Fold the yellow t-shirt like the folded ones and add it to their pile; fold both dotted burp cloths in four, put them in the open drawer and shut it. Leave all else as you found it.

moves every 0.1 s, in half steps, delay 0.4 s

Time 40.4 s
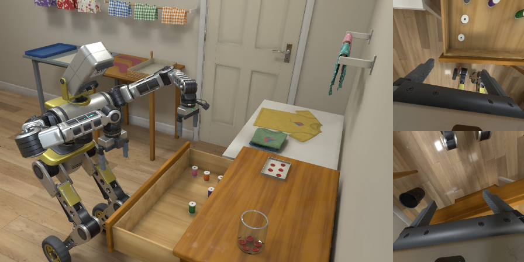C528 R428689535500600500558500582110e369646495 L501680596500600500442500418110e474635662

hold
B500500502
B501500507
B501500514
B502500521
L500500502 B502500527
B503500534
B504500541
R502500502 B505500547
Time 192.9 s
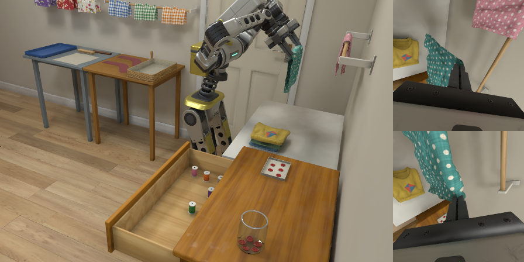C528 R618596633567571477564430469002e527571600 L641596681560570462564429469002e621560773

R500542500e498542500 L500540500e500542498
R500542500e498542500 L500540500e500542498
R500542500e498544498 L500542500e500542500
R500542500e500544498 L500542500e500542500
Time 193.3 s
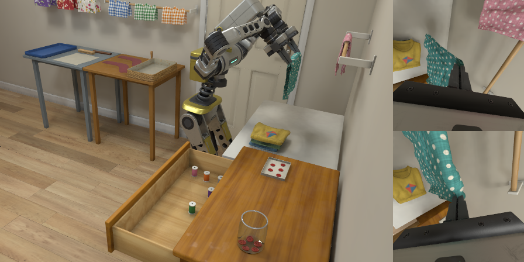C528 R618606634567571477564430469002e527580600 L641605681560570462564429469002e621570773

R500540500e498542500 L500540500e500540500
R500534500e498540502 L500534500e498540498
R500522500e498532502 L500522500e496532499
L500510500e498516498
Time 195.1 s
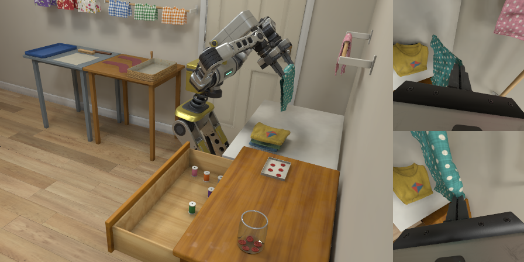C528 R608620639567571477564429469002e514595608 L631620687560571462564429469002e608585780

B497500502
B503500508
B502500515
B501500522
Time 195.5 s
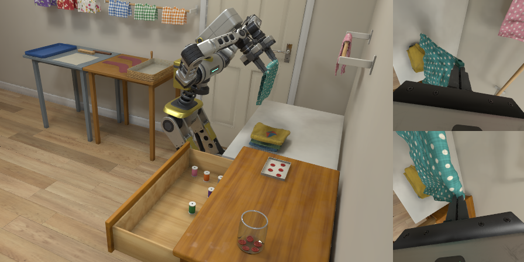C528 R592619648567570477563429469002e501595615 L615619696560570461563429469002e595585788

B500500528
R502500502 L500500502 B500500535
L500500502500498500500 B501500541
B501500547
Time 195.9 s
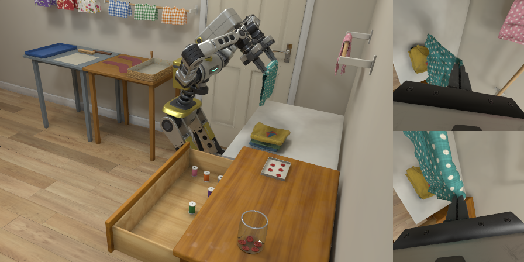C528 R596620651568570479565429472002e506595615 L617619700561570464565429471002e593585791

B501500552
R500500500500498500500 B501500558
L500500502 B502500563
B502500568
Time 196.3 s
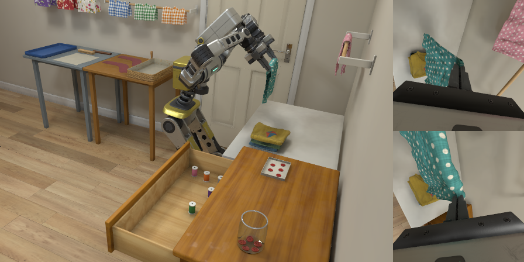C528 R604620660570570486567429478002e520595615 L620619710565570471567429478002e585585800

B502500572
B502500575
B502501578
R500500502 B502501581
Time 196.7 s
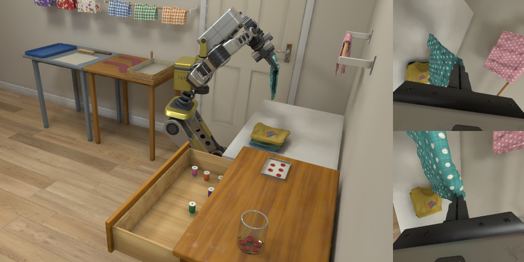C528 R615620677571570499570429491002e541595618 L622619729569570482570429491002e571585812

B502500584
B502500585
B502500586
B503500587
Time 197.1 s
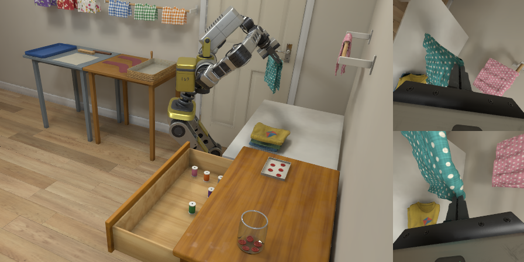C528 R625620701569570515570429507002e566595628 L619619754571570498570429507002e551585824

B503500587
L500500500 B502500586
B502500585
B502500584
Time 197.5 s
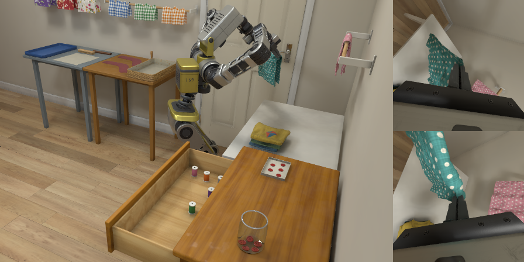C528 R628620731563570532566429524002e591595645 L610619780569570516566429524002e527585830

B502500582
B502500579
B502500576
B502500572
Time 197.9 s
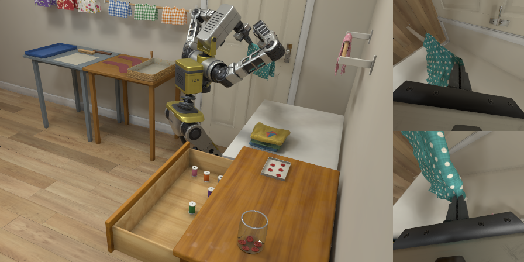C528 R625620760553570547558429540002e610595667 L594619803563570533558429540002e501585831

B502500568
R500500498 B502500564
B502501559
B502501553
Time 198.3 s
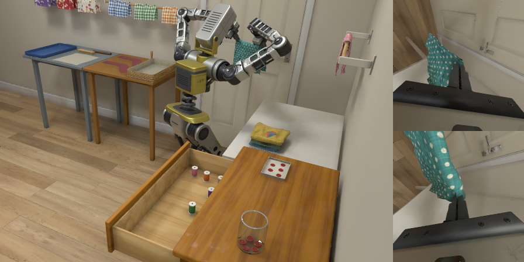C528 R615620785541570558547429553002e622595691 L576619820553570547547429552002e479585826

R500500500 B501500548
B501500542
R502500498 B501500536
L502500500 B501500529
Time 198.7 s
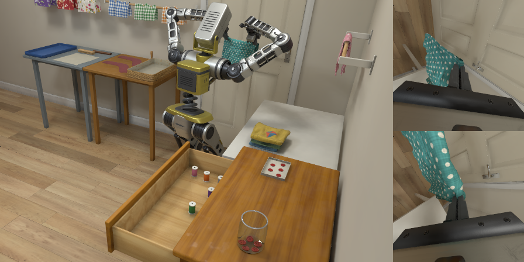C528 R604620803529570565537429560002e627595711 L558619831544570556537429560002e463585819

B500500523
B500500516
R502500498 B500500509
R502500500 B503500503
